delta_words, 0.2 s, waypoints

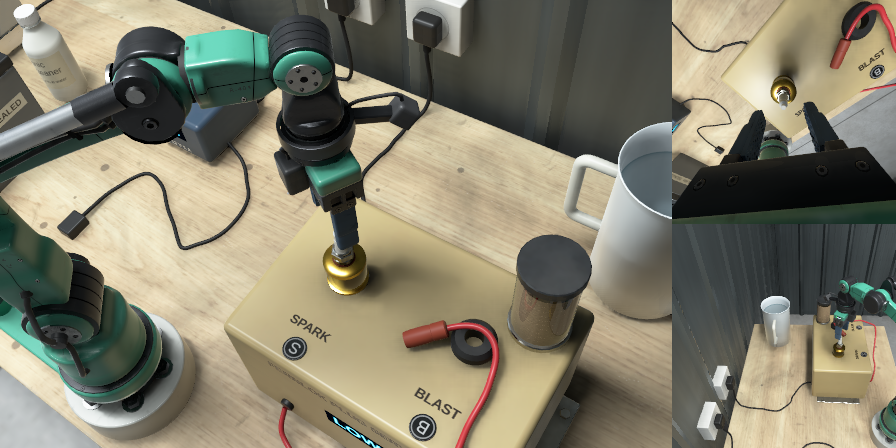R -63 496 355, -1 100 0, 41 0 -91, 42. Camera 1679, -10 82 57, 99 12 0

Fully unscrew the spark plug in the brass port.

R left 1 down 21 away 1 tipright 1 close 13
